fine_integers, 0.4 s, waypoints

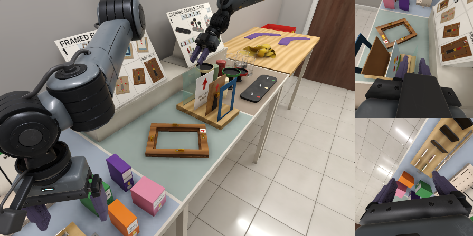R 598 -227 209, 2 4 -100, 25 -97 -3, 94. L -148 -28 222, 62 -44 -64, -58 -81 0, 31. Base. Camera 796 -18 589, -80 -8 -59, -10 99 0
59840,-22695,20942,-30838,-3929,-391,9400,-14847,-2778,22184,25098,-8034,11702,3100,0,0,0

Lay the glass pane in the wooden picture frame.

59857,-22715,20955,-30839,-3935,-396,9400,-15177,-2510,22084,25097,-8042,11716,3100,-3,0,0
